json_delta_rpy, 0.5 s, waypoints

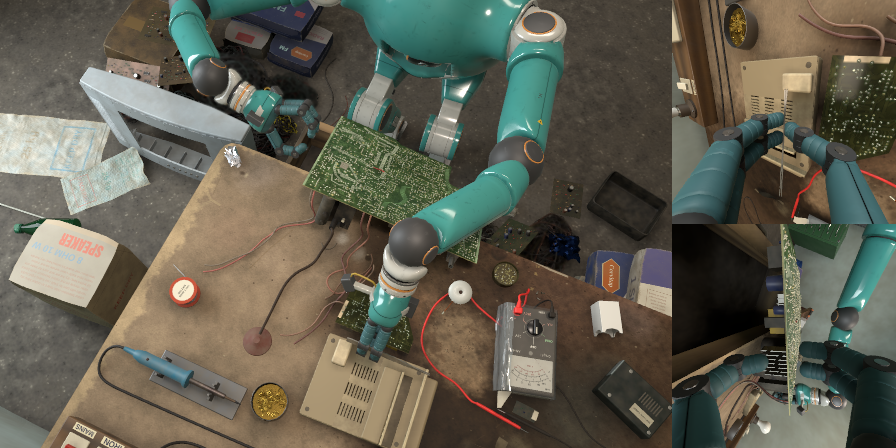R 514 -104 763, 6 95 -31, -45 30 84, 30, tips 0 -24 129, 12 23 131, -12 23 130. L 848 165 786, 54 -1 -84, -84 0 -54, 0, tips 0 7 145, 12 -7 146, -12 -7 146. Camera 1040 192 1766, -35 -16 -92, -41 91 -1

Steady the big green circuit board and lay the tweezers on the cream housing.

{"right": {"position": {"x": 0.2, "y": -0.1, "z": -0.2}, "thumb": {"thumb_x": 0.0, "thumb_y": 0.4, "thumb_z": 0.7}, "index": {"index_x": 0.0, "index_y": 0.1, "index_z": -0.1}, "middle": {"middle_x": 0.0, "middle_y": -0.5, "middle_z": -0.1}}, "left": {"position": {"x": 9.6, "y": -6.8, "z": -2.0}, "rotation": {"roll": 2.2, "pitch": 0.2, "yaw": 1.3}, "thumb": {"thumb_x": 0.0, "thumb_y": -10.0, "thumb_z": -4.6}, "index": {"index_x": 0.0, "index_y": 8.8, "index_z": -3.9}, "middle": {"middle_x": 0.0, "middle_y": 7.2, "middle_z": -3.0}}}
